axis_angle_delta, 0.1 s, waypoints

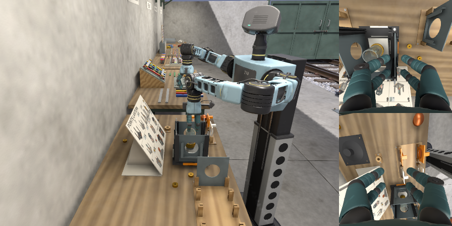R 326 -288 294, 0 0 -100, -93 37 0, 45, tips 19 -31 131, 19 31 131, -19 31 131, -19 -31 131. L 411 105 214, 0 0 -100, 25 97 0, 22, tips 18 19 131, 19 -19 131, -19 -19 131, -19 19 131. Base. Camera 715 980 676, -20 -90 -39, -98 22 0

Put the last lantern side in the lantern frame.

right position: 0.0 0.0 0.0; rotation: 0.25 -0.02 0.97 0.7; gripper: 4.6; thumb: 0.0 0.0 0.0; index: 0.0 0.1 0.0; middle: 0.0 0.1 0.0; ring: 0.0 -0.1 0.0
left position: -1.9 7.4 0.7; rotation: 0.72 0.69 0.10 0.2; gripper: 2.2; thumb: 0.0 0.0 0.0; index: 0.0 -0.1 0.0; middle: 0.0 0.0 0.0; ring: 0.0 0.0 0.0
base: 0.0 0.0 0.1
